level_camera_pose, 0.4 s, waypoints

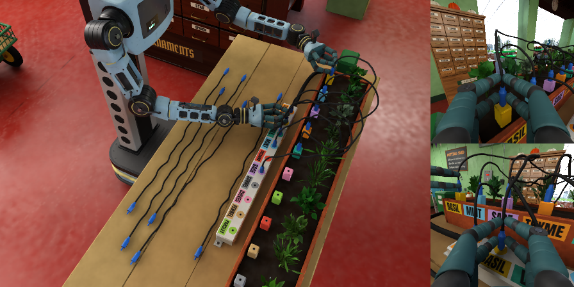R 253 1127 951, 100 -4 -3, -3 -8 -100, 1, tips 18 -7 132, 19 11 132, -19 10 131, -19 -13 130. L 432 1036 1115, 50 -3 -86, -86 4 -50, 1, tips 18 8 131, 19 -10 132, -19 -10 131, -19 13 130. Base. Camera 1202, 0 81 59, 100 0 0
R563782488600496497497492400001t500500500i500500500m500500500r500500500 L608759529550497414414504450001t500500500i500500500m500500500r500500500 B500500500

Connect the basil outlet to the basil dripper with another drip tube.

R563784488600497497497493400000t500528482i500461472m500464475r500536477 L608761528550497414414503450001t500473483i500538472m500536476r500466478
